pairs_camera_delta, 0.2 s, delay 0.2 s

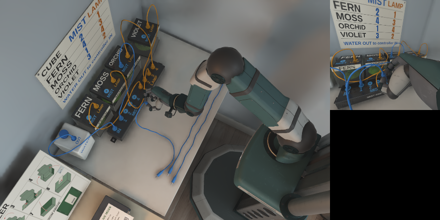R -82 -28 1304, -66 41 63, -41 -90 16, 2, tips 17 34 107, 19 57 108, 6 45 63. Base. Camera 1361, 2 -37 -93

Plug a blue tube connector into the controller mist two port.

position x=-79 y=+15 z=+47 rotation rx=-13.0 ry=-6.0 rz=+7.9 grip=-2 thumb thumb_x=+2 thumb_y=+16 thumb_z=-10 index index_x=+3 index_y=-15 index_z=-10 middle middle_x=+0 middle_y=+0 middle_z=+0 | base forward=+0 left=+0 turn_left=+0.0
